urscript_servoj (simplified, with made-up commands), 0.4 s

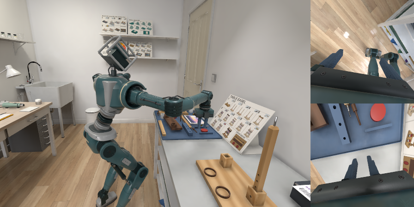R joints 81 90 -77 95 -88 92 -51, 377 -523 102, 3 3 -100, 83 -56 1, 29. L joints 101 82 -91 128 98 -97 46, 330 332 135, 0 0 -100, 0 -100 0, 110. Torso joints 316. Base. Camera -469 -1020 514, 63 72 -28, 76 -65 3
right: servoj([1.4059, 1.5654, -1.3477, 1.6613, -1.5371, 1.5983, -0.8848])
right: rq_move(187)
left: servoj([1.7616, 1.4363, -1.5810, 2.2388, 1.7022, -1.6950, 0.8110])
left: rq_move(0)
set_torso([0.316])
set_base([0.000, 0.000, 0.0000])

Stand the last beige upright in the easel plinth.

right: servoj([1.3665, 1.4809, -1.3762, 1.7083, -1.3572, 1.3132, -0.7910])
left: servoj([1.7377, 1.4375, -1.5623, 2.2398, 1.6968, -1.6929, 0.8108])
set_torso([0.318])
set_base([0.000, 0.000, -0.0001])
